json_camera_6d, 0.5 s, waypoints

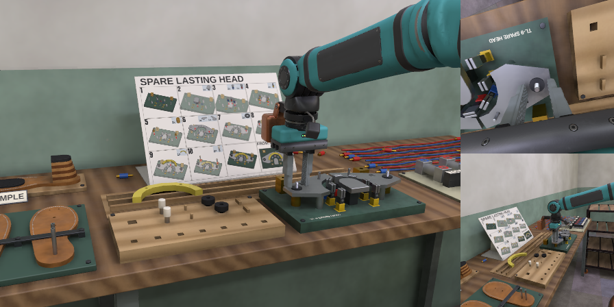R 144 59 974, -2 96 28, -93 9 -35, 32. Base. Camera 379, 2 -96 -28
{"arm": {"position": [0.144, 0.059, 0.974], "rotation": [0.355, 0.271, -0.895, -0.935, 0.086, -0.345], "gripper": 0.032}, "base": [0.000, 0.000, 0.000]}

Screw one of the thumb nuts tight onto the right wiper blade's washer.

{"arm": {"position": [0.046, 0.034, 0.936], "rotation": [0.457, 0.256, -0.852, -0.889, 0.113, -0.443], "gripper": 0.044}, "base": [0.000, 0.000, 0.000]}
